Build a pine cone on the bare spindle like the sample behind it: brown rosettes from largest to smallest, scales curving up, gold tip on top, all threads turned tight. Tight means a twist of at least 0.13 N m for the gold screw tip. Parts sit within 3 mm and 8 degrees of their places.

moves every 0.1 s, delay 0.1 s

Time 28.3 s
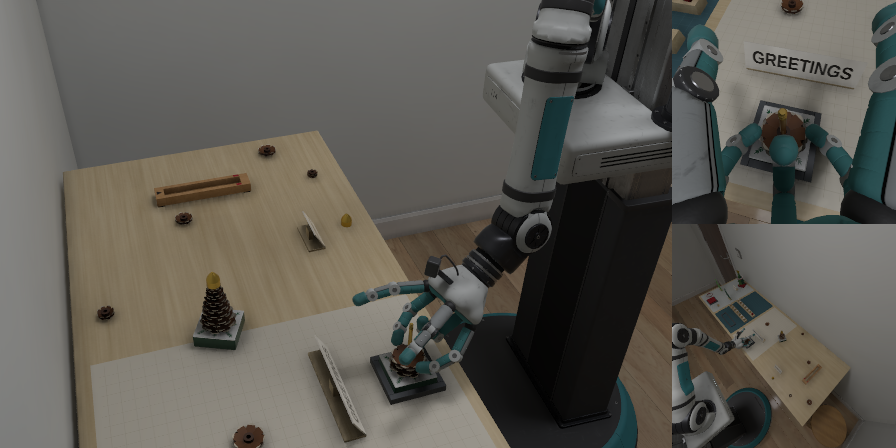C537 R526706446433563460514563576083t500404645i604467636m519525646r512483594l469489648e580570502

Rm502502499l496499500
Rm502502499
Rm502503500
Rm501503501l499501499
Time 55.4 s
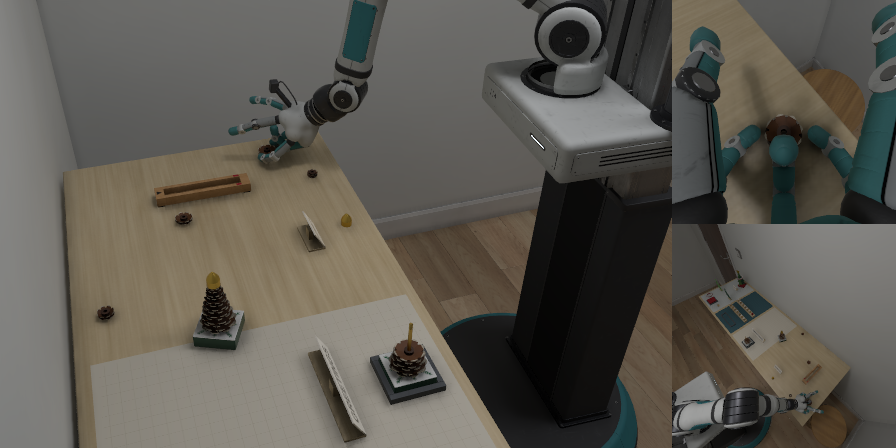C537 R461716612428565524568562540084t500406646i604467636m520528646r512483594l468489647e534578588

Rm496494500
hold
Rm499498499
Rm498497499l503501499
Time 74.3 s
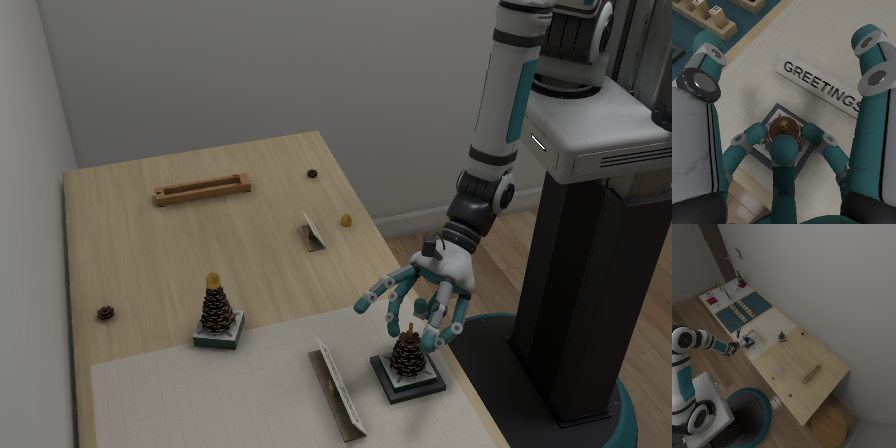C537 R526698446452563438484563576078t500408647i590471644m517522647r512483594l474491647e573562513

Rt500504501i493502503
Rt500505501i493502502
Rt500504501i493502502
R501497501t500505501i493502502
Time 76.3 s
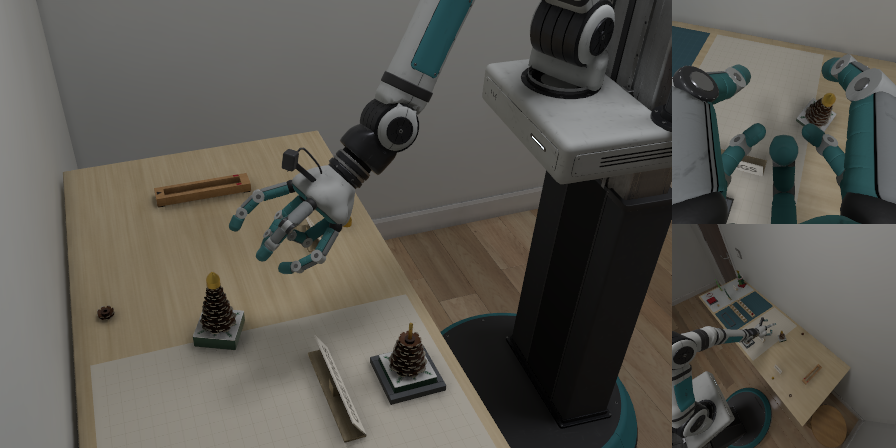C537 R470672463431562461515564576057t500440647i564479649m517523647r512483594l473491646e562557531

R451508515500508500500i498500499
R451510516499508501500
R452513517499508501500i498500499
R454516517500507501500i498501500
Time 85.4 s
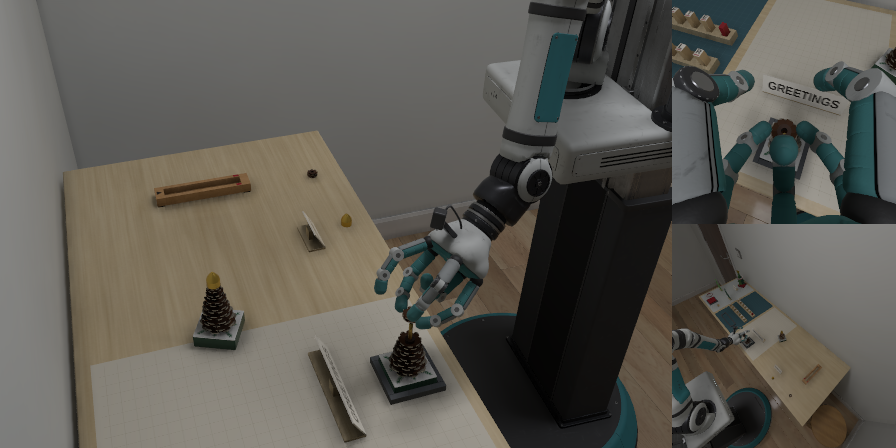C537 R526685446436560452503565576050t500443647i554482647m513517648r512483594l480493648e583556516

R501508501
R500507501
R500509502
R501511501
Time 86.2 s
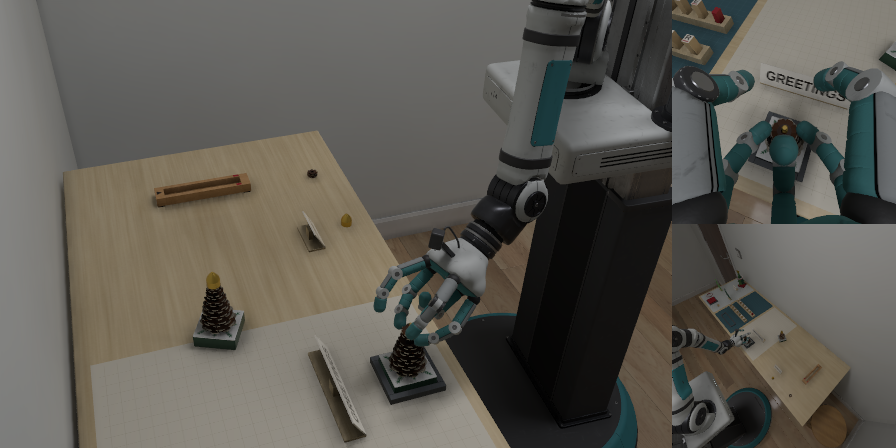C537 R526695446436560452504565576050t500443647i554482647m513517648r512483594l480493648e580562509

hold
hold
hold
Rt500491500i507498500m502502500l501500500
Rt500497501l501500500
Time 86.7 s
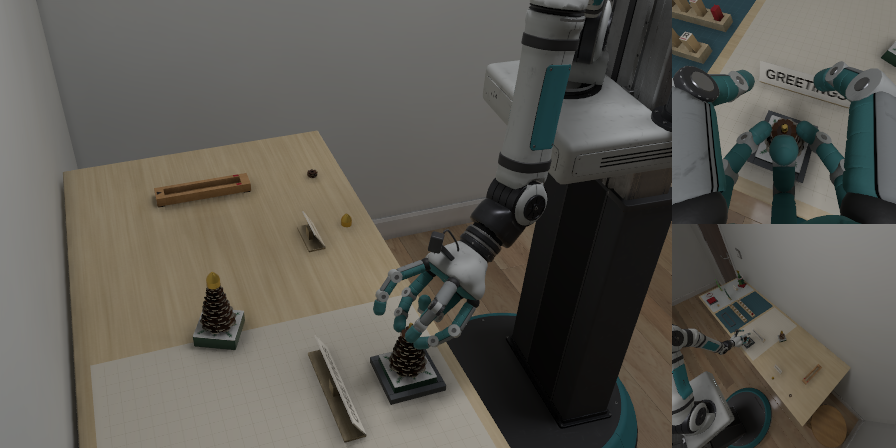C537 R526696446436560452503565576051t500443647i554482647m513517648r512483594l480493648e580562509

Rt500498501i507498500m502502500l500501500
Rt500499501i507498500m501502500
Ri507498500m500501500l500500499
Rt500497501i507498499m499500500l500499500
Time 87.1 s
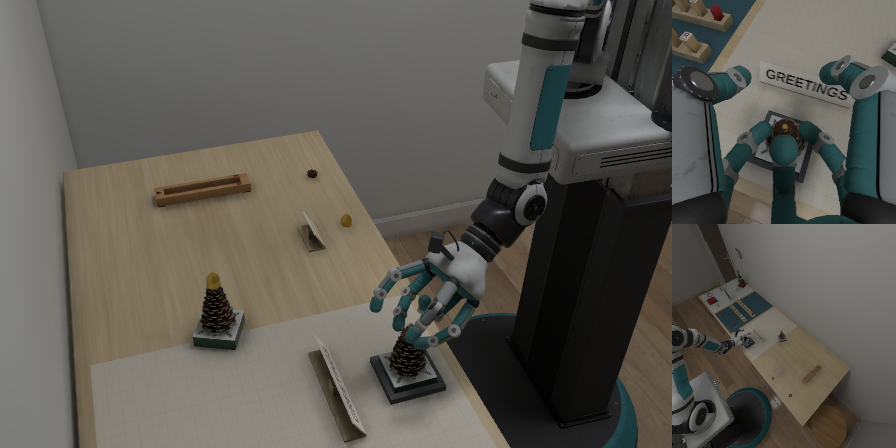C537 R526695446436560452503565576056t500438648i563479647m515519648r512483594l480493648e580562509

Rt500497501i507498499m499499500
Rt500497501i507498499
Rt500496501i507498499l499500500
Rt500496500i507498498m500500499l498500499
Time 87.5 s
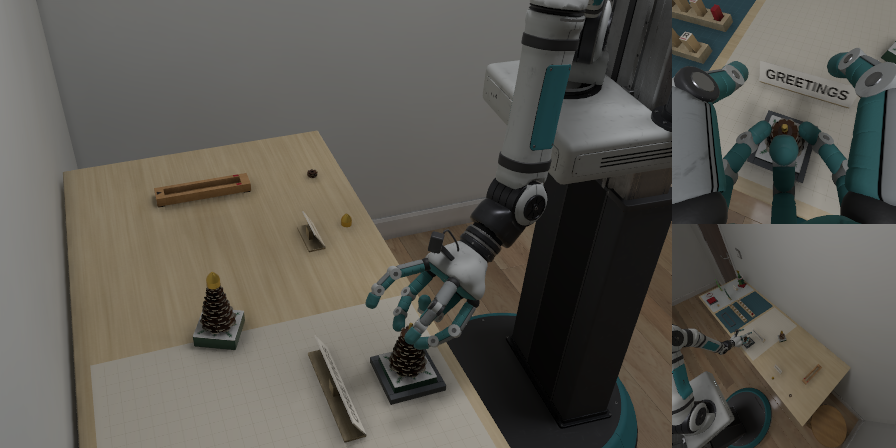C537 R526695446436560452503565576058t500434649i572477646m514519648r512483594l480492648e580562509

Rt500496500i507498498m500501499l497500500
Rt500496500i507497498l497500500
Ri507497498l499500500
R501497502t500497500i507498498l500500499
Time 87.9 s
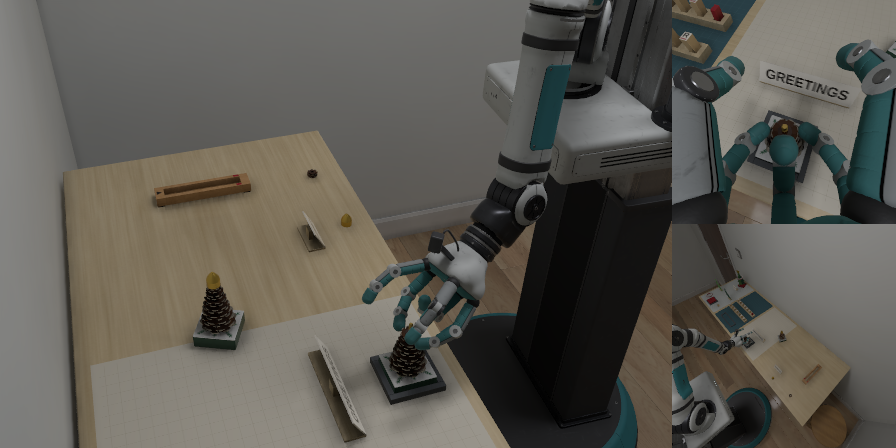C537 R526695446436560452503565576062t500429649i580474644m514519647r512483594l477492648e580562509

R501486502t500497500i506498498l500500499
R500473503t500497500i505498498
R498461509t500497500i504498499
R494456516501500500500t500497500i503499499
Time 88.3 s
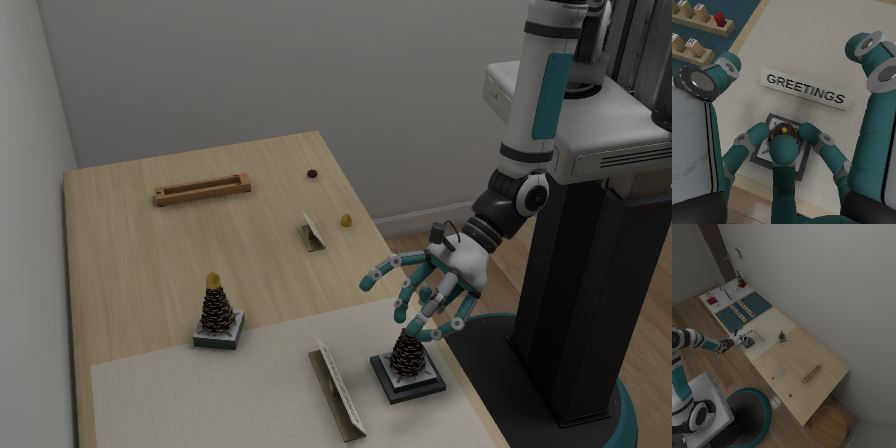C537 R526688447436560452503565576064t500425649i587472642m514520647r512483594l477492647e583555518

R485459525501501500500t500497500i503499499
R476467533t500497500i503499499
R472477539500502499500t500497500
R470485542501503499500t500496500
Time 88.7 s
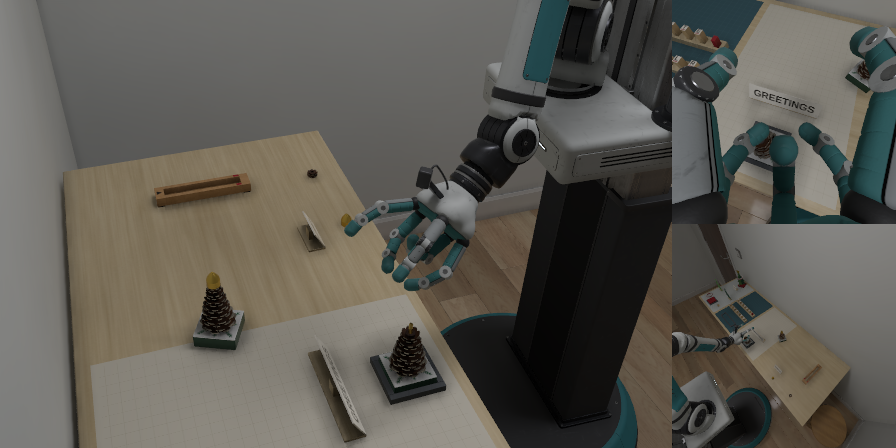C537 R518671459436561453504564577067t500421649i590470641m514520647r512483594l477492647e585546535

R470492544501503500500t500496500i502500500
R471496545501503500500t500495499
R473500547501503500500t500495499i502500500
R475503548500503500500t500494498i502499499
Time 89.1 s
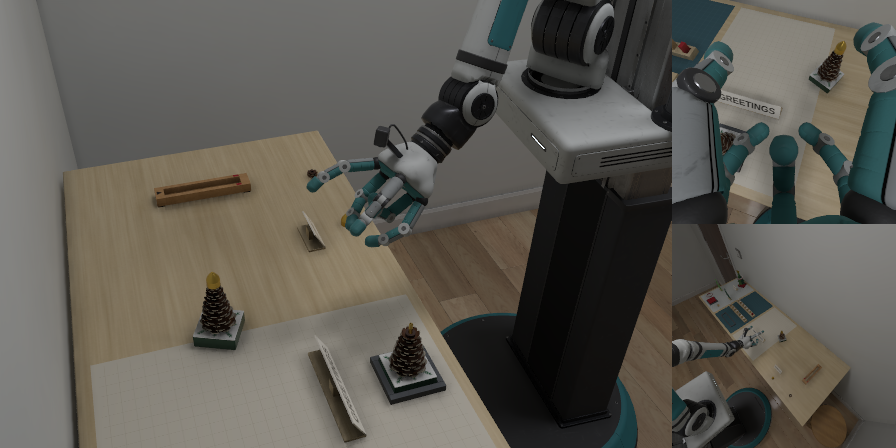C537 R505669478435562456508563577071t500416649i593470641m514520647r512483594l477492647e583543545

R477505549500503500500i503499499
R478506549501504500500t500495499
R481509550501504499500t500497499i502499499
R483510551t500496499i502499499
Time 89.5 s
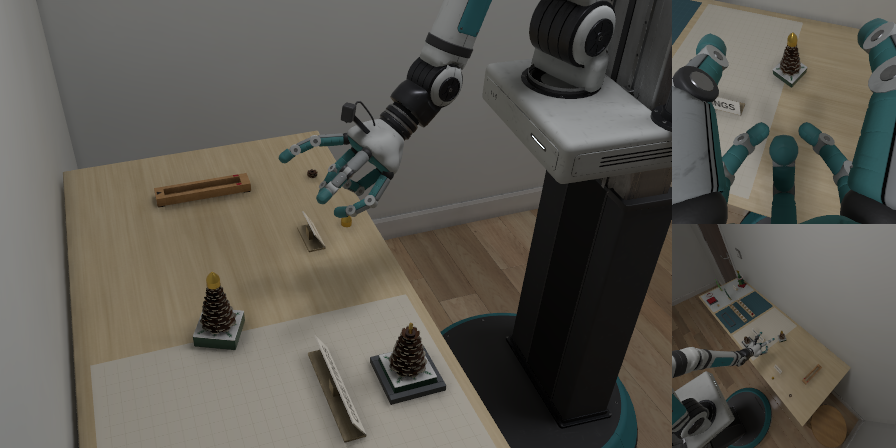C537 R495672499434563460512562577075t500409647i596469640m514520647r512483594l477492647e578543551

R486511552500503500500t500495498i502499499
R488513552501504500500
R490514551501504500500t500498499i502500499
R493515551501503499500
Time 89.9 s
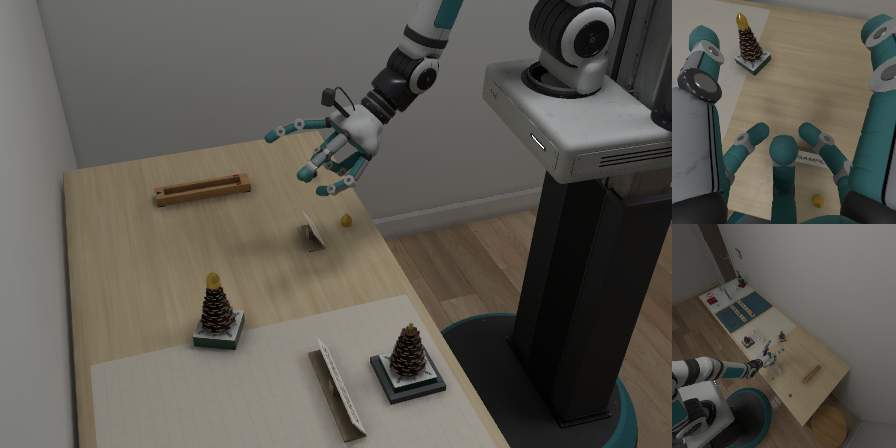C537 R488677522432564463516562577079t500404645i597468639m514520647r512483594l477492647e571545557

R495515552500503499500
R497516552500503500500i501499500
R499517552501503500500
R502518551501504499500i501499500
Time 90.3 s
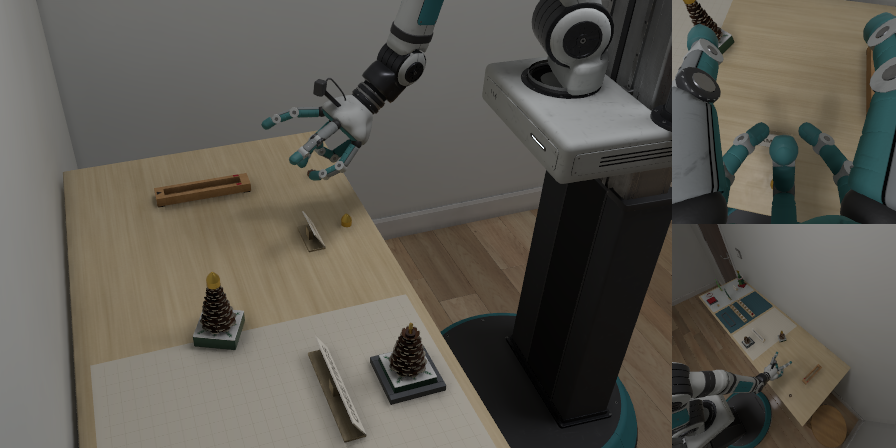C537 R486685545432564465520562576079t500404645i599468638m514520647r512483594l477492647e562549567

R504519550500504499500i502499499
R506520549500503499500i503499499
R509521549501503499500i503499499
R511521549501503500500i502500499
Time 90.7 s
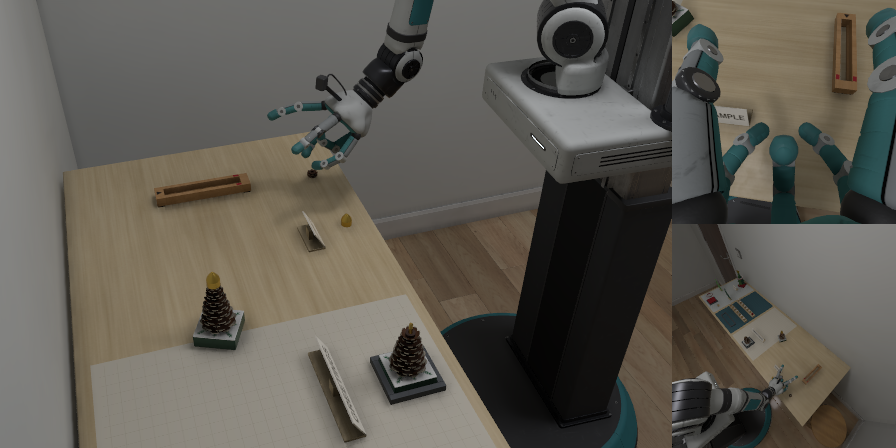C537 R488694567431566469524561575079t500404645i602467637m514520647r512483594l477492647e555555581

R512522546500503500500i501500499
R513523543500503499500
R512521534501503499500
R508517524
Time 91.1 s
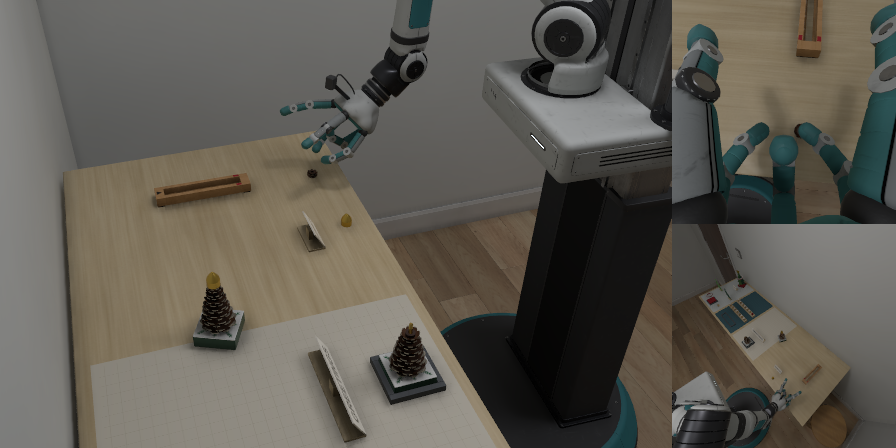C537 R493704587431566472528561574079t500404645i603467636m514520647r512483594l477492647e551563597

R504509512
R502502503
hold
hold
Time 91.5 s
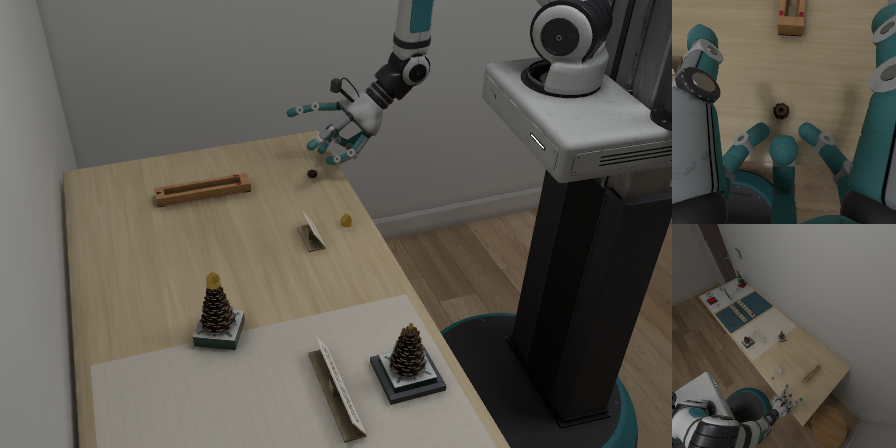C537 R494708591430566473528560574079t500404645i603466636m514520647r512483594l477492647e551565600

hold
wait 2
R501500499
hold
hold
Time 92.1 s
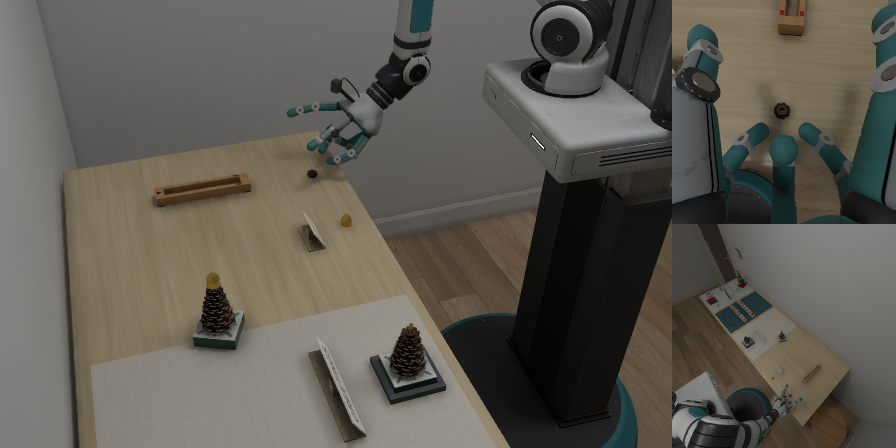C537 R495708591430566473528560575079t500404645i603466636m514520647r512483594l477492647e551565600

hold
R496504498t500502501
R491510495
R489514494
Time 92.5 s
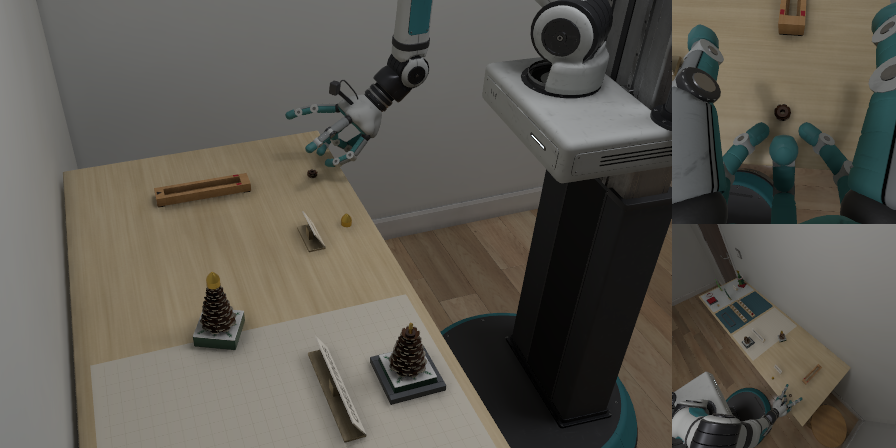C537 R492710590430566473528560574078t500405646i603466636m514520647r512483594l477492647e548568599

R489514495
R490512495
R491510496
R495506497
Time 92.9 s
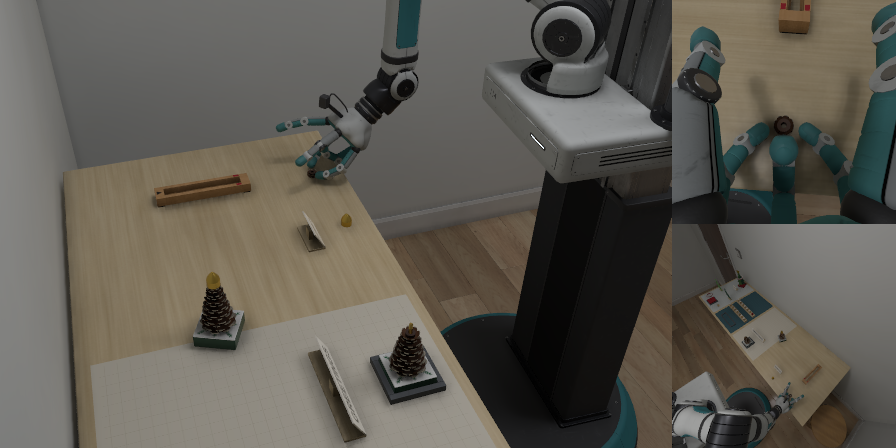C537 R487716588430566473528560575077t500406646i603466636m514520647r512483594l477492647e542573599

hold
hold
hold
Rm496495500l506502500
hold
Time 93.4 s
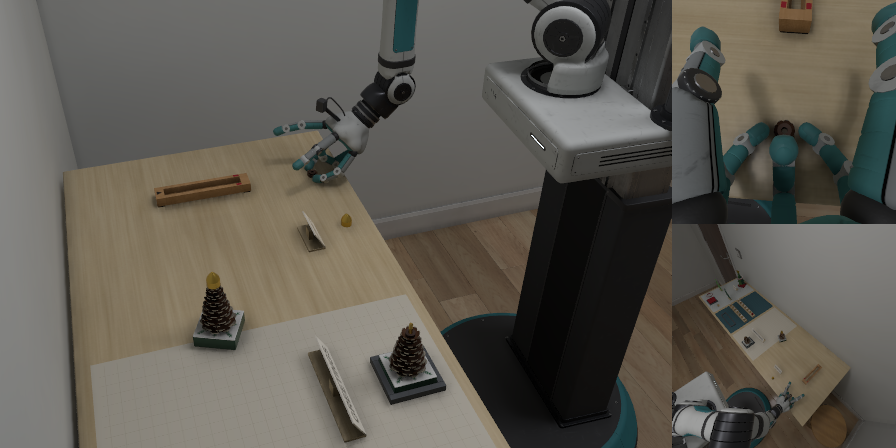C537 R487717587430566473528560575077t500406646i603466636m514519647r512483594l478492647e542574599

Rm496494500l507503500
hold
Rm497497499l504502499
Rm495496498l505502499
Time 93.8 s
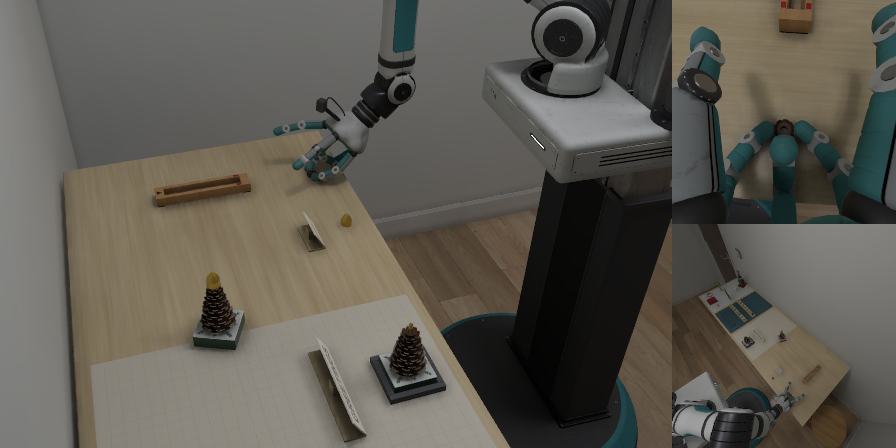C537 R487717587430566473528560575074t500406646i603466636m512515648r512483594l483494647e542574599

Rm493494497l507503498
Rm492493496l508504497
Rm491493495l509505495
Rm491493494
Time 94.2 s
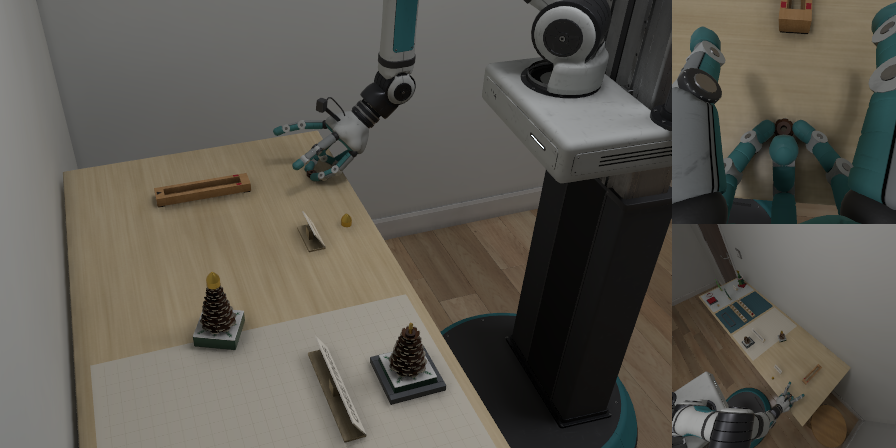C537 R487717587430566473528560575073t500406646i603466636m511514648r512483594l483494648e542574599

hold
hold
R499489493500498500500t500498499m499500500l501501499
R495479484500496500500
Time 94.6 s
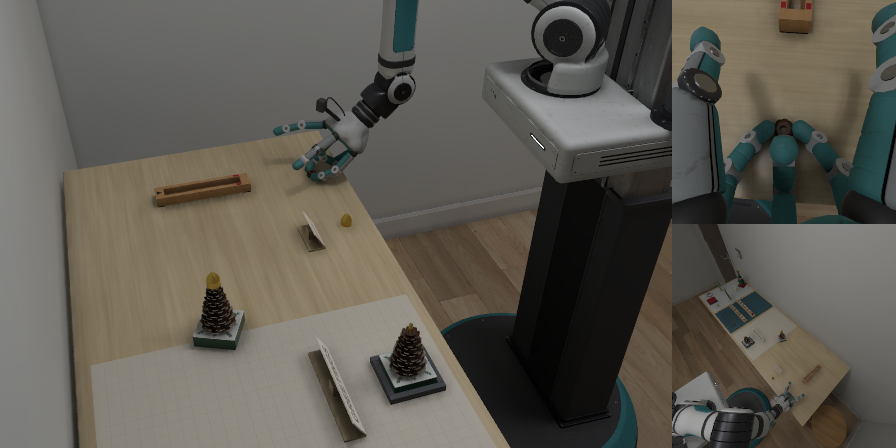C537 R487715586431566472528560575073t500406646i603466636m511513647r512483594l483494648e542572597

R492476471500494500500
R490477460500493500500l502501499
R490480454500493500500m498499499
R491483452499494500500
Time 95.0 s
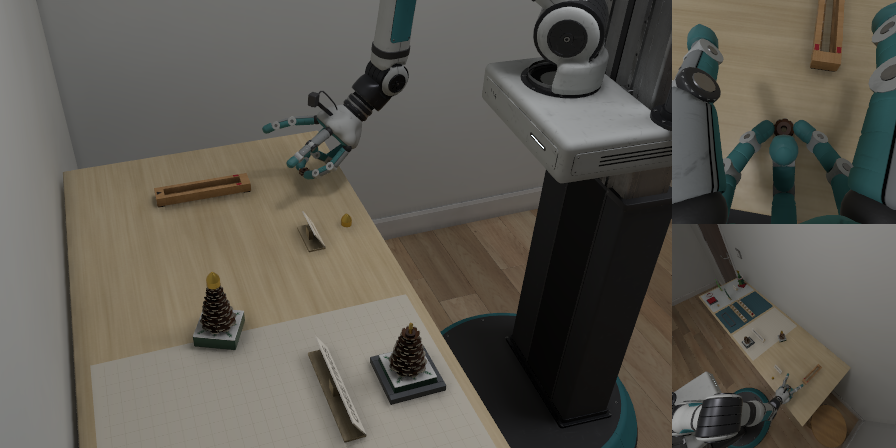C537 R482705570434567466520560577075t500404645i603466636m511514648r512483594l483494648e545564585

R494485452499495500500
R496486451500496500500
R498487450500496500500
R500488450
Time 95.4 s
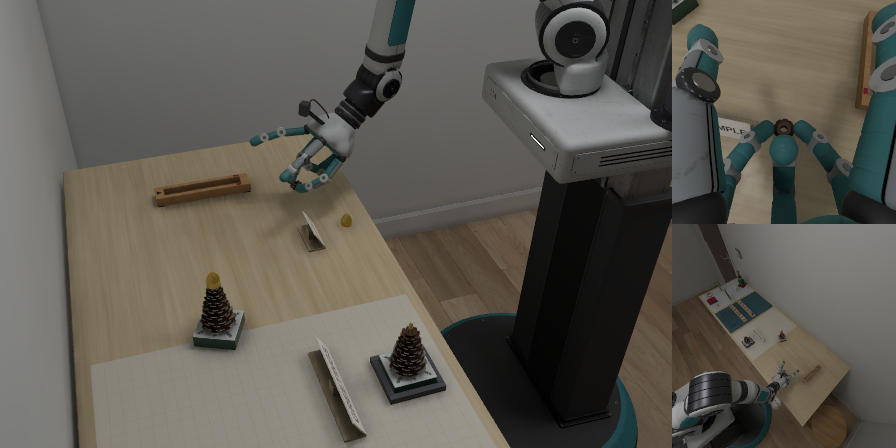C537 R480699548437567462516560578075t500404645i603466636m511515648r512483594l483494648e547559570

R503488451499498501500
R505489450499497501500
R507490450500497500500
R510491451
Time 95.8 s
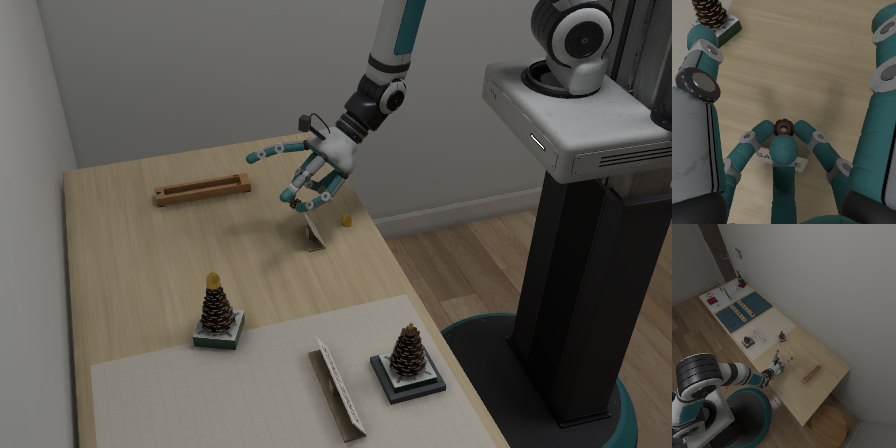C537 R481695525438567459513560579075t500404645i603466636m511515648r512483594l483494648e551556556

R512491452500499500500
R514491452499498500500
R516491452
R518491453500499500500
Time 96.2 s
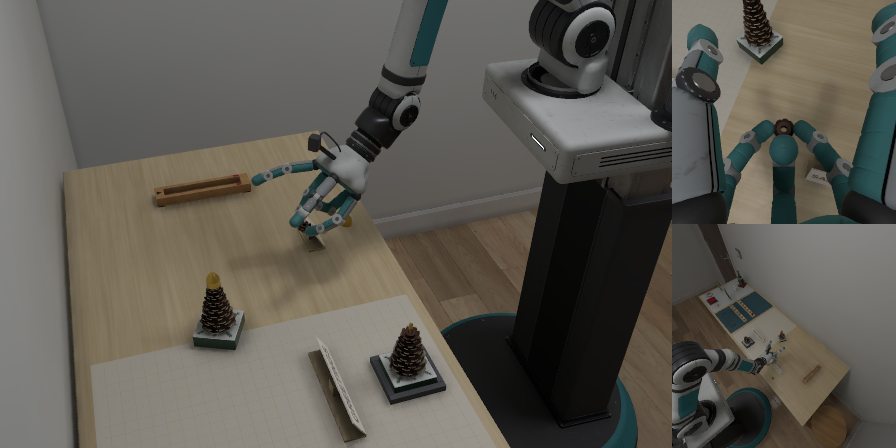C537 R487691503438567458512560579075t500404645i603466636m511515648r512483594l483494648e558554544

R520492454500499500500
R522493455
R524493456499499501500
R526493457
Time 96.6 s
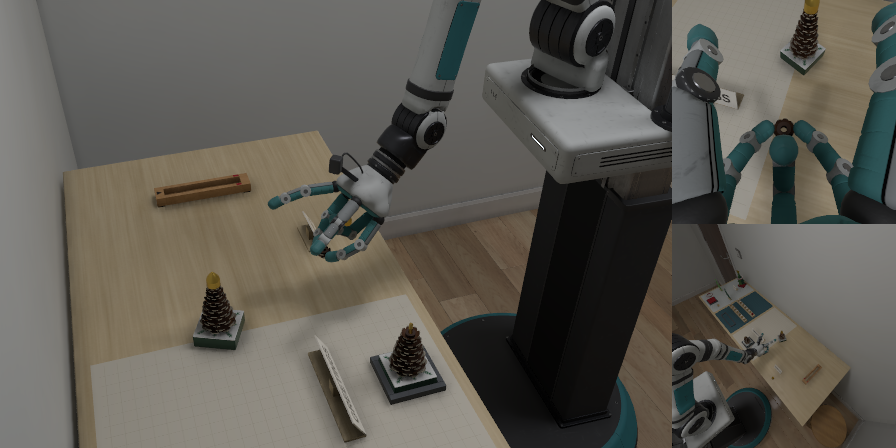C537 R497689482439567458511560579075t500404645i603466636m511515648r512483594l483494648e566553534

R528493458500499500500
R530493459
R531494461
R533495462
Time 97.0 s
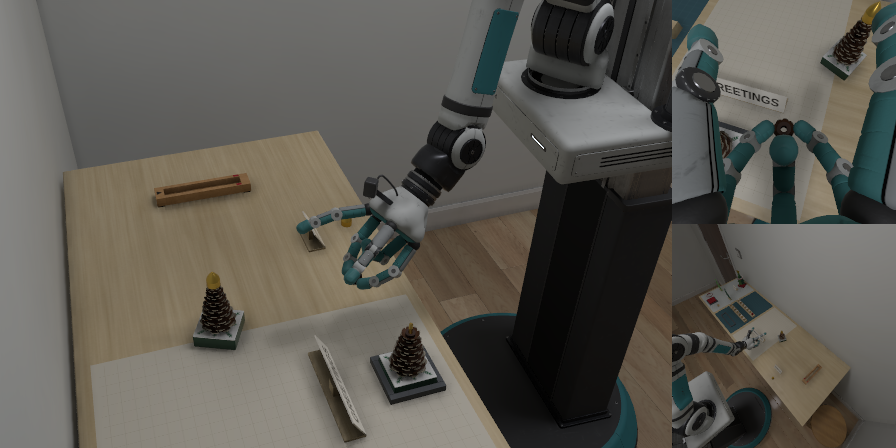C537 R510686464439567457510560579075t500404645i603466636m511515648r512483594l483494648e575553526

R534496463
R534496466
R529498474
R521500482
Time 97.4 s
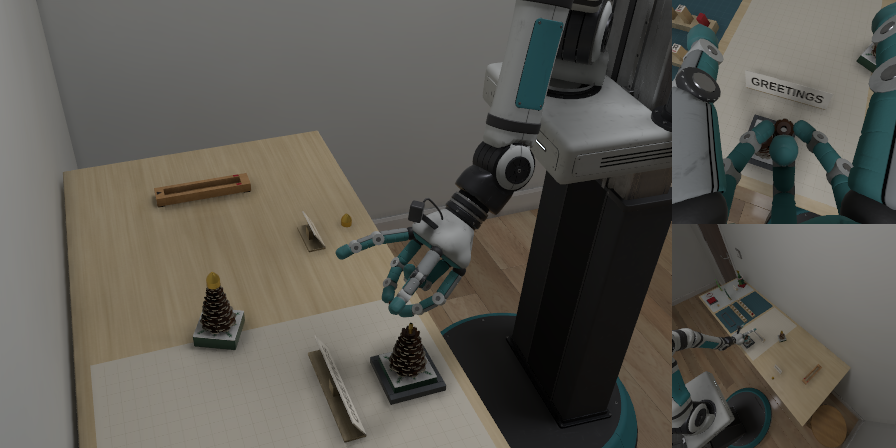C537 R524685449439567458510560579075t500404645i603466636m511515648r512483594l483494648e583554520

R511500491
hold
hold
hold
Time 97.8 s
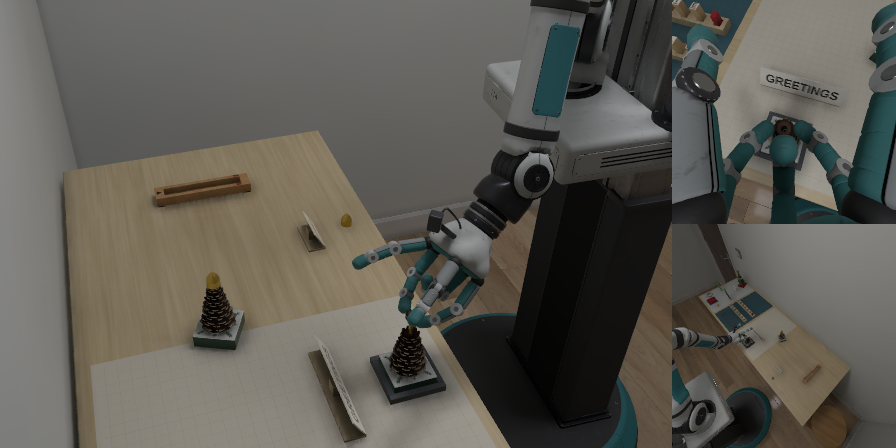C537 R527685446439567457510560579075t500404645i603466636m511515648r512483594l483494648e584554518

hold
hold
hold
R500499502
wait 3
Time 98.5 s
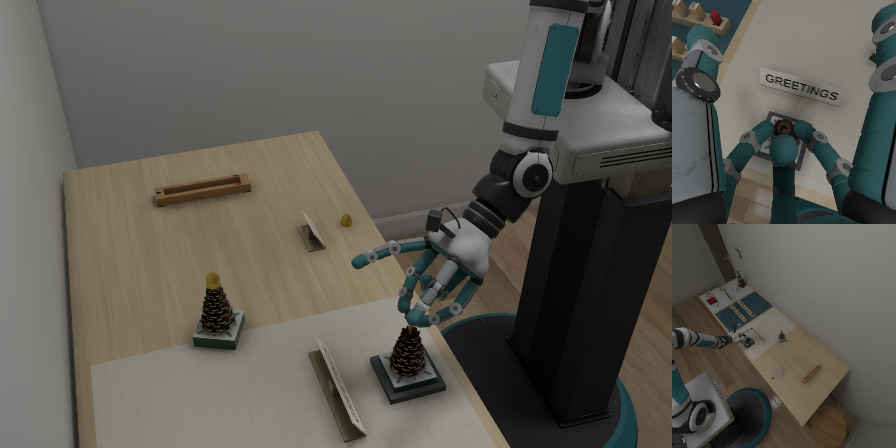C537 R526685446439567457510560579075t500404645i603466636m511515648r512483594l483494648e584554518

R501503502
R500508502
R500509501500499500500
R500509501
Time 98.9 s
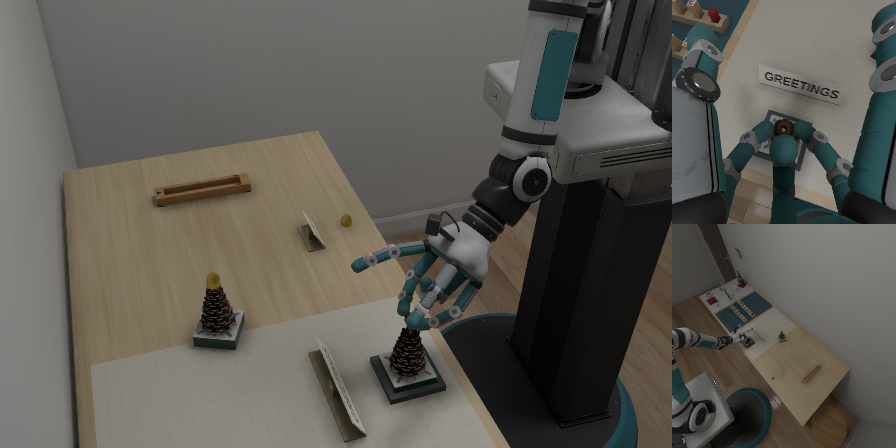C537 R526688446439567457510560579075t500404645i603466636m511515648r512483594l483494648e583556516

R501510501
R501511501
R501507501
hold
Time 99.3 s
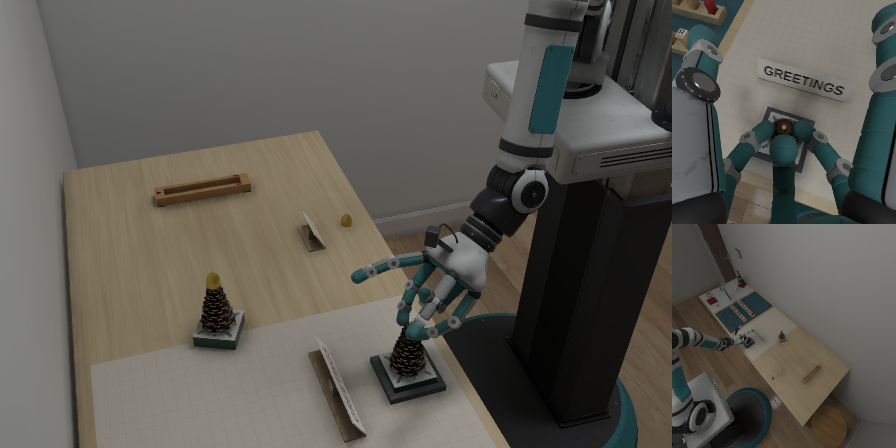C537 R526693446439567457509560579075t500404645i603466636m511514648r512483594l483493648e582558513

hold
Rt500498499i495502504m502502500l497499500
Rt500506503i494502504
Rt500512505i494502504m502502500
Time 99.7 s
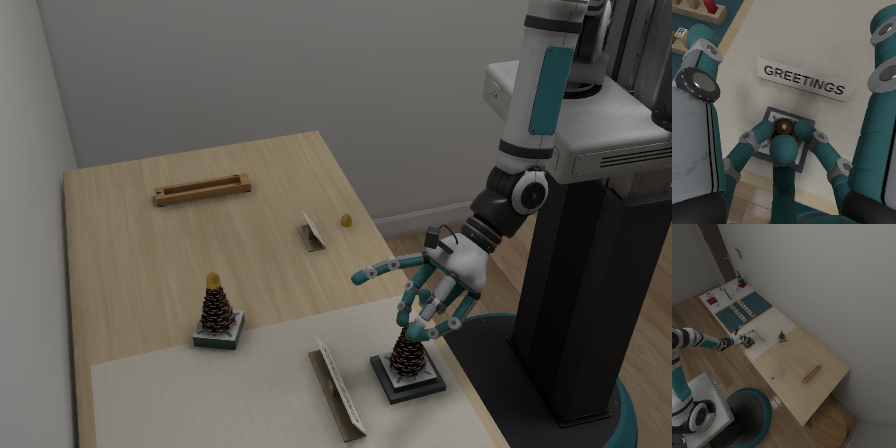C537 R526693446439567457510560579075t500404645i600468638m512515648r512483594l481493648e582559513

Rt500512505i494502504m501503500l497499500
Rt500512505i494502504m501503500l497500500
Rt500510503i493502504m501503500l497500500
Rt500507502i493502504m502503500l497500500
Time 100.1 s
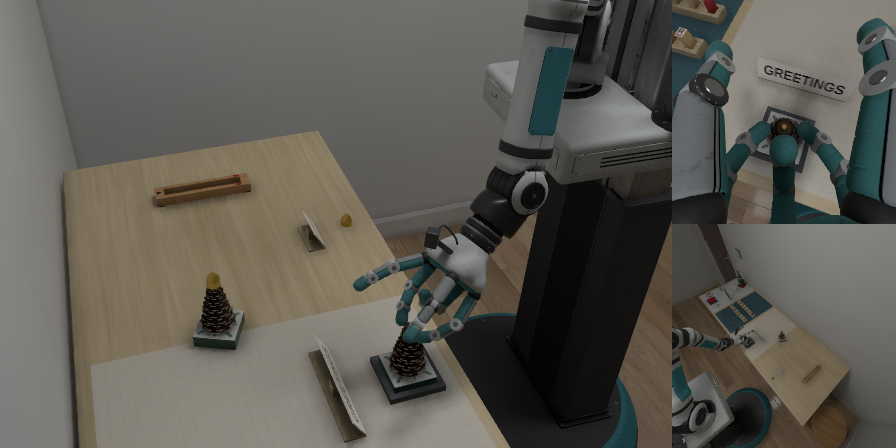C537 R526693446439567457510560579067t500420652i593470643m514518648r512483594l478492648e582559513

Rt500502500i493502503l497500500
Rt500503500i493502503m502502500l497499500
Rt500504501i493502503m502502500l497499500
Rt500505501i493502503m502502500l497499500
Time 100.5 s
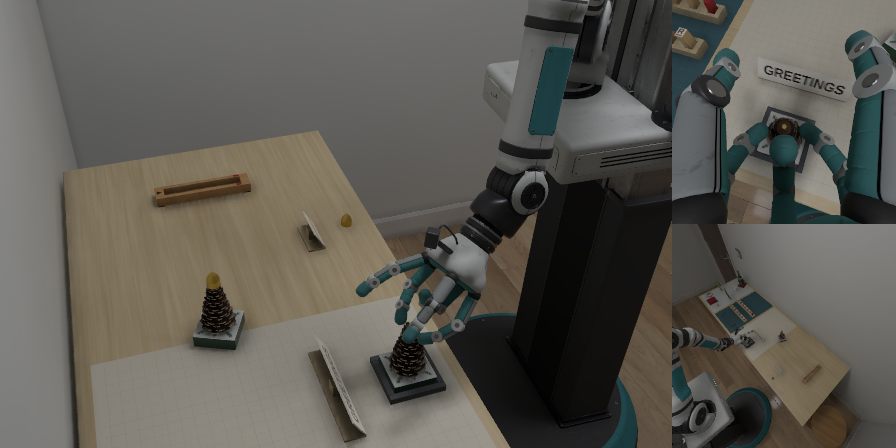C537 R526693446439567457510560579066t500425652i585472647m516521648r512483594l475492648e582559513

Rt500504501i493502503m501503500l497499500
R501497502t500502500i493502503m501502500
R501487502498500501500t500502499i493502502m501501499l499500499
R502477505499497503500i493502502l500500499
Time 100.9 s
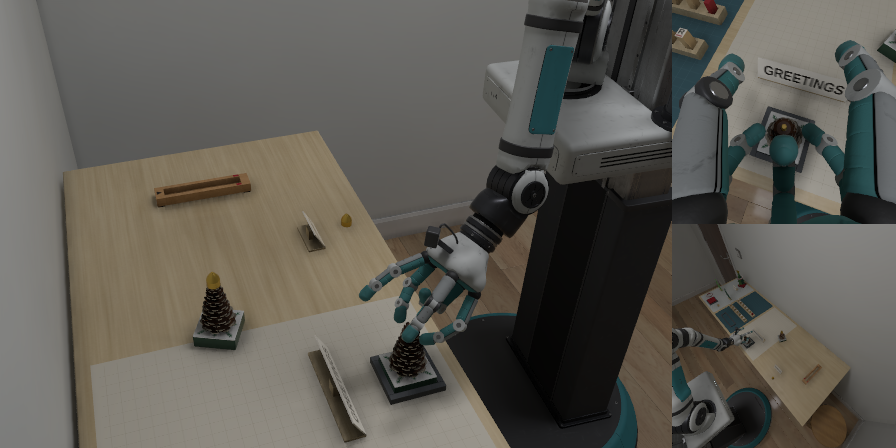C537 R527691446439566456509561579065t500429653i577475650m517523648r512483594l472491647e582557515

R503475515508487507500t500504500i493503502m500500499
R502478524518476512500t500506501i493503502
R497485529524471515500t500507500i493503502
R492493529526470517500i493502502
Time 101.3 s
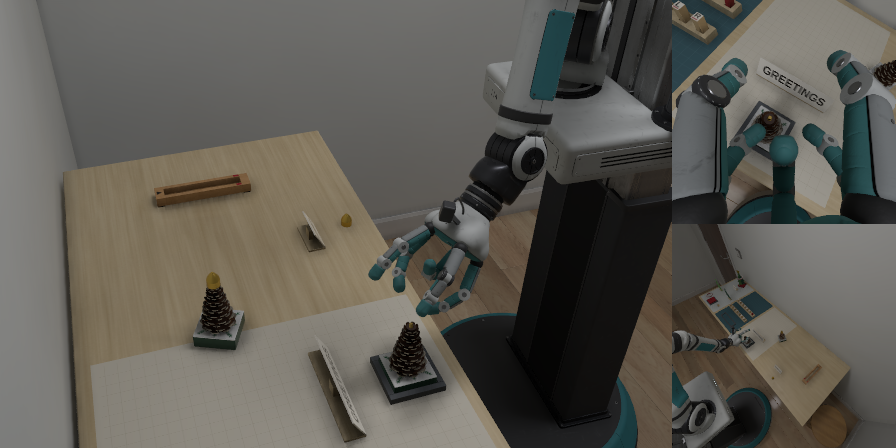C537 R527682455443567453474540588061t500435653i569478652m517523647r512483594l473491647e584549527

R489497527526470517500t500503499i493502501
R489499525526470516500t500504499i496501500
R489500525526469516500t500505499
R488501527526469515500t500506499i497501500
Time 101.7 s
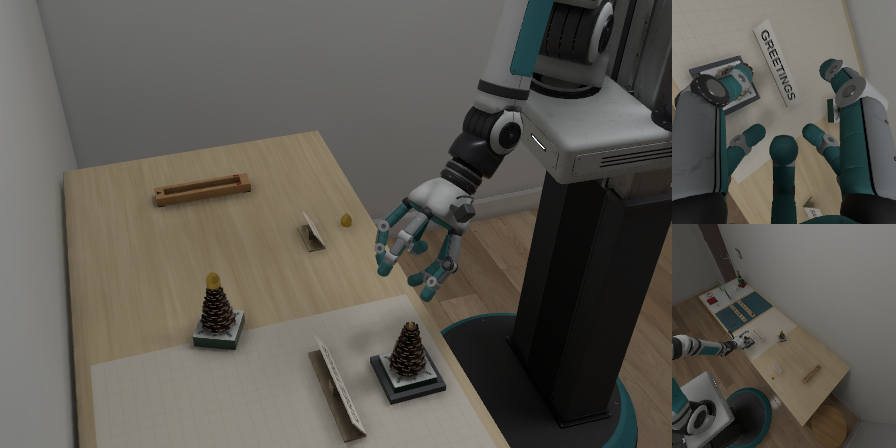C537 R522681466447571454430494572057t500441652i563480653m517523647r512483594l473491647e583547534

R486503532527470513500t500506499i497501500
R483504537526472509500t500506499i497501500
R481507543520484501500t500505499i497501500
R481509547514497494500t500505499
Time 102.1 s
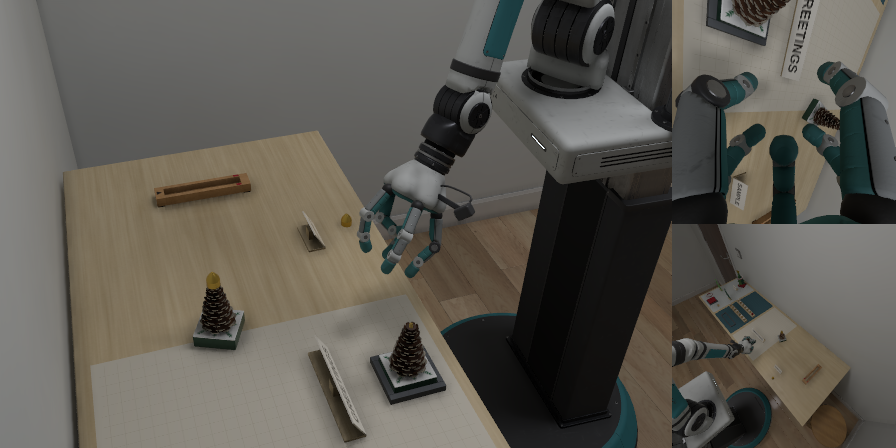C537 R515684482454581463412465533052t500448650i560481653m517523647r512483594l473491647e580545541

R482510548509505489500t500504499i498501500
R483512549507509486500t500504499i498501500
R484514551506511485500t500503498
R486515552505510486500t500503498i498500500
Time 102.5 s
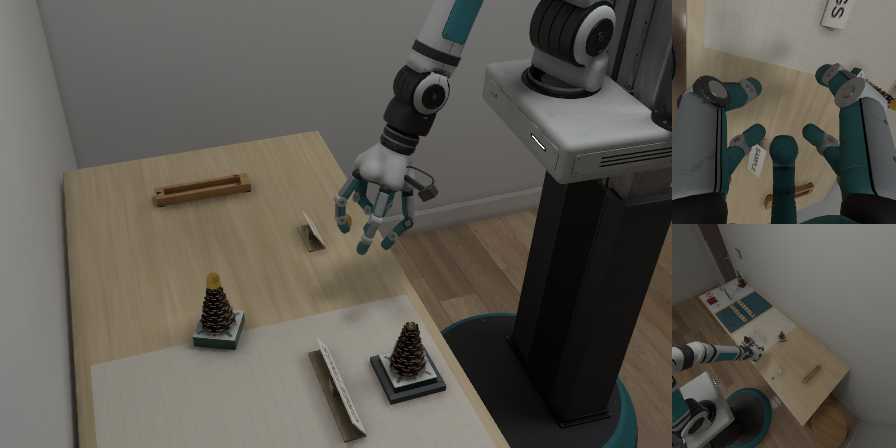C537 R508689503468592478410478538049t500453649i558482653m517523647r512483594l473491647e574546546

R489516553507502487500t500503498
R491517552510492488500t500503499
R493516548512477491500t500502499
R496515543513465494500
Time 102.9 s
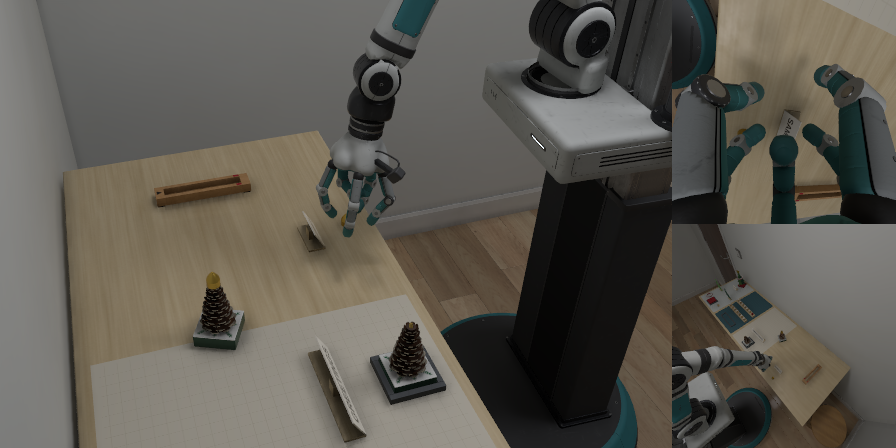C537 R504697526487598488403490523046t500457647i556481653m517523647r512483594l473491647e564549551

R499514539512460495500
R500514536510461495500
R501513530507472496500i499501499
R502510523504484496500
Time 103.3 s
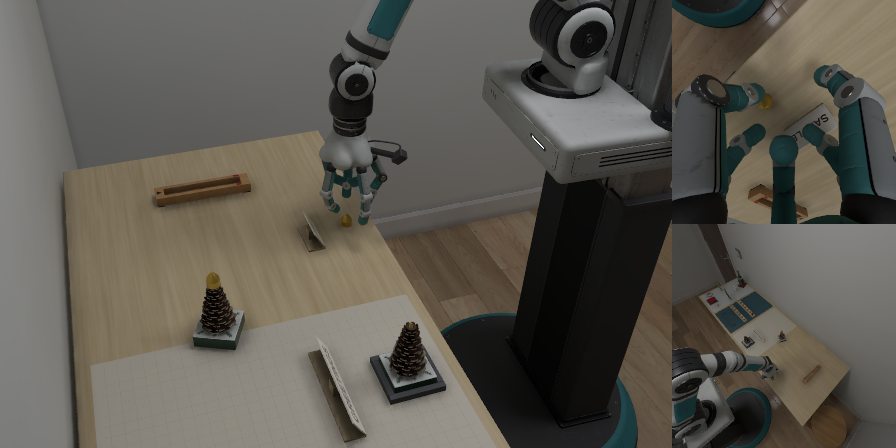C537 R504703541498600498405498470046t500457647i556482653m517523647r512483594l473491647e556553554

R501505513502493498500i499501499
Ri498501500
R501500501501500500500i497501500
hold
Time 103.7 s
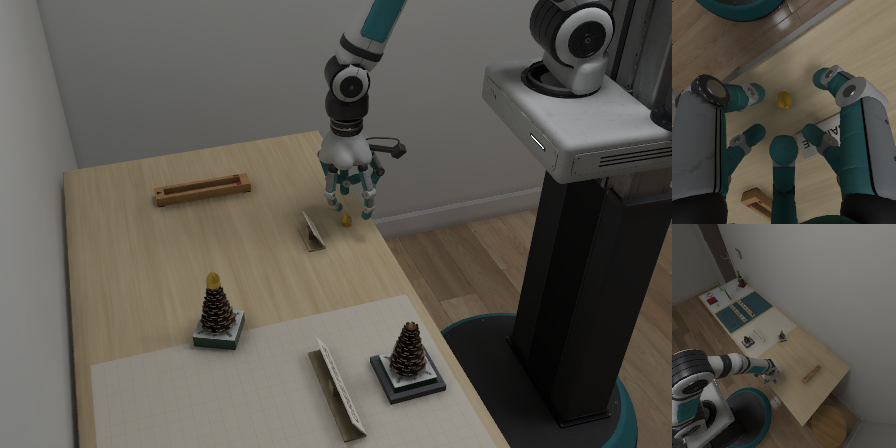C537 R504705545500600500407500464046t500457647i554483652m517523647r512483594l473491647e555554555

Ri498500499
Rt500502500i520493495m501502500r493509523l498499500
R501502501t500505500i520494495r469542553
R502506501t500508500i513496496
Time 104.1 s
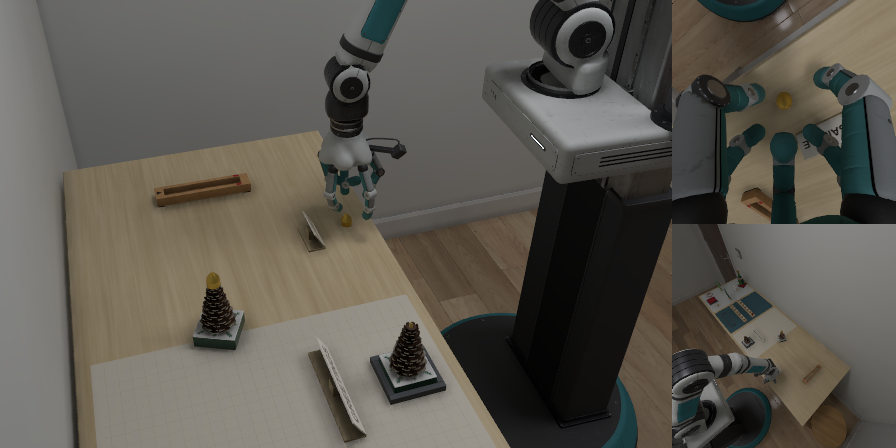C537 R504705545500600500407500464038t500459647i565479649m518524647r506491618l472491647e554554555

R502510501t500507500i500500497l499500500
R502514501t500505500i493502499
R502517501t500505500i491503499
R502518501i490503500
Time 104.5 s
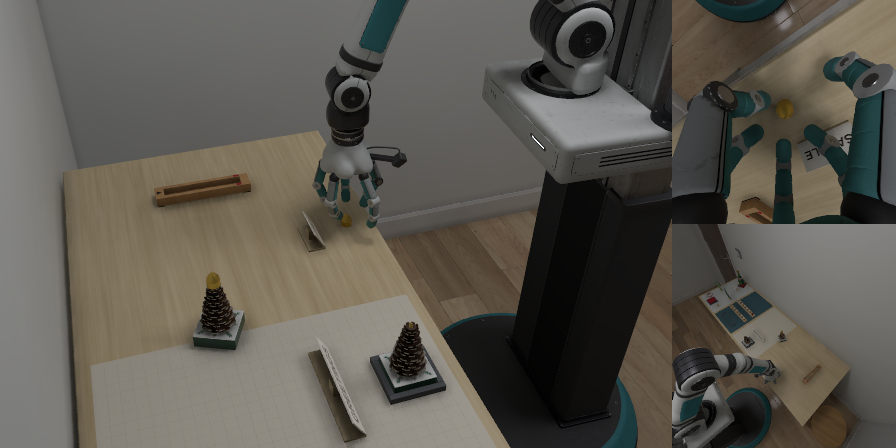C537 R505712545501600500407501464047t500467647i563480647m518525647r482524646l471491647e550558554

R502516501t500502500i489504500
R502512501i489504500
R501506501i488504500
Ri489503500
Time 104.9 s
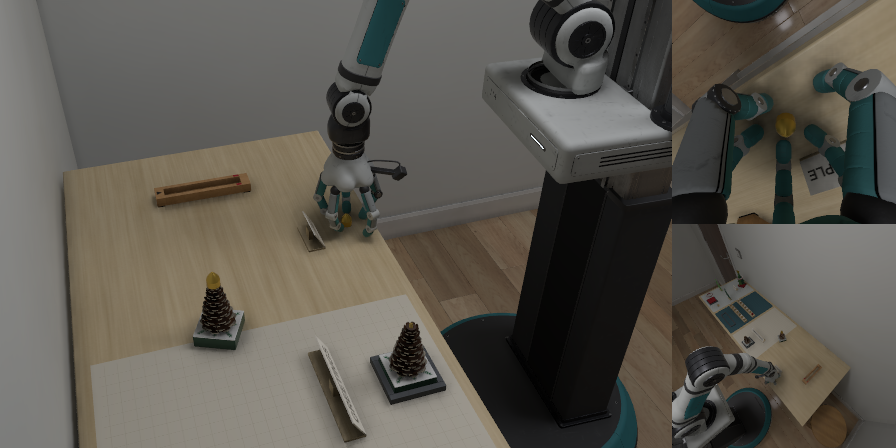C537 R505717545501600500407501464046t500469646i550484647m518525647r482524646l471491647e546561553

Ri489503500
Ri489503500
Rt500502500i495502500m499499500r501499500l502500500
Rt500505500i495502500m497496500r503497500l505502500
